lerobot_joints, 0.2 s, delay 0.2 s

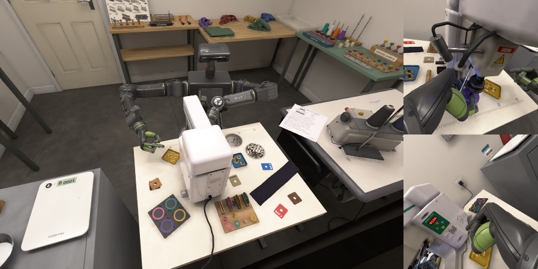R joints 115 75 -108 97 135 -17 46, 579 -288 860, 35 92 -17, 94 -35 0, 0, tips 21 44 80, 17 48 125, 6 44 74, -10 40 66, -22 39 60. L joints 120 15 -101 101 61 -50 137, 509 -141 824, 17 -75 -63, -98 -21 -1, 7, tips 18 -30 107, 18 -61 108, 6 -43 70, -10 -41 62, -22 -40 57. Torso joints 54. Base. Camera 1119 -178 1515, -67 9 -73, 9 100 4
{"right_j1.pos": 115.4, "right_j2.pos": 74.8, "right_j3.pos": -108.1, "right_j4.pos": 97.2, "right_j5.pos": 134.6, "right_j6.pos": -16.8, "right_j7.pos": 46.3, "right_grip.pos": 0, "right_thumb_x.pos": 21.0, "right_thumb_y.pos": 44.4, "right_thumb_z.pos": 80.3, "right_index_x.pos": 17.2, "right_index_y.pos": 47.9, "right_index_z.pos": 124.6, "right_middle_x.pos": 6.0, "right_middle_y.pos": 43.6, "right_middle_z.pos": 74.5, "right_ring_x.pos": -10.1, "right_ring_y.pos": 40.3, "right_ring_z.pos": 66.4, "right_little_x.pos": -22.4, "right_little_y.pos": 38.6, "right_little_z.pos": 59.6, "left_j1.pos": 120.2, "left_j2.pos": 14.7, "left_j3.pos": -101.1, "left_j4.pos": 101.2, "left_j5.pos": 60.8, "left_j6.pos": -50.4, "left_j7.pos": 137.3, "left_grip.pos": 7, "left_thumb_x.pos": 17.9, "left_thumb_y.pos": -30.3, "left_thumb_z.pos": 106.6, "left_index_x.pos": 18.0, "left_index_y.pos": -61.2, "left_index_z.pos": 108.0, "left_middle_x.pos": 6.5, "left_middle_y.pos": -43.3, "left_middle_z.pos": 69.8, "left_ring_x.pos": -9.8, "left_ring_y.pos": -40.6, "left_ring_z.pos": 62.4, "left_little_x.pos": -21.6, "left_little_y.pos": -39.7, "left_little_z.pos": 56.6, "t1.pos": 53.6, "forward.pos": 0.0, "left.pos": 0.0, "turn_left.pos": 0.0}

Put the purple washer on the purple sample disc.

{"right_j1.pos": 115.4, "right_j2.pos": 74.8, "right_j3.pos": -108.1, "right_j4.pos": 97.2, "right_j5.pos": 134.7, "right_j6.pos": -16.8, "right_j7.pos": 46.3, "right_grip.pos": 0, "right_thumb_x.pos": 20.5, "right_thumb_y.pos": 44.3, "right_thumb_z.pos": 80.4, "right_index_x.pos": 17.4, "right_index_y.pos": 47.7, "right_index_z.pos": 124.2, "right_middle_x.pos": 6.1, "right_middle_y.pos": 43.3, "right_middle_z.pos": 75.3, "right_ring_x.pos": -10.1, "right_ring_y.pos": 40.3, "right_ring_z.pos": 66.3, "right_little_x.pos": -22.4, "right_little_y.pos": 38.6, "right_little_z.pos": 59.5, "left_j1.pos": 120.1, "left_j2.pos": 14.5, "left_j3.pos": -101.1, "left_j4.pos": 100.9, "left_j5.pos": 60.8, "left_j6.pos": -50.3, "left_j7.pos": 137.3, "left_grip.pos": 16, "left_thumb_x.pos": 16.9, "left_thumb_y.pos": -24.2, "left_thumb_z.pos": 106.6, "left_index_x.pos": 17.0, "left_index_y.pos": -68.2, "left_index_z.pos": 107.9, "left_middle_x.pos": 6.5, "left_middle_y.pos": -43.3, "left_middle_z.pos": 71.8, "left_ring_x.pos": -9.8, "left_ring_y.pos": -40.6, "left_ring_z.pos": 64.4, "left_little_x.pos": -21.0, "left_little_y.pos": -39.9, "left_little_z.pos": 57.4, "t1.pos": 53.6, "forward.pos": 0.0, "left.pos": 0.0, "turn_left.pos": 0.0}
